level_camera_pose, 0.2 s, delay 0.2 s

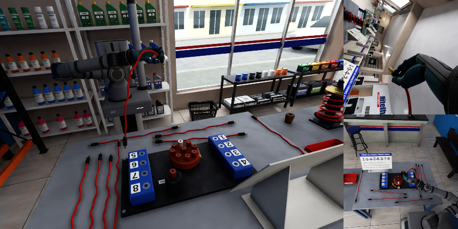R -52 114 660, 66 16 -73, 69 -52 50, 10, tips 15 27 104, 19 50 105, 4 49 105. Base. Camera 531, -2 48 88, 100 5 0
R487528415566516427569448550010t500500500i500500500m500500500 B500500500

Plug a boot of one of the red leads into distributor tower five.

R497531413538515409582450526000t501522491i498486494m500494497
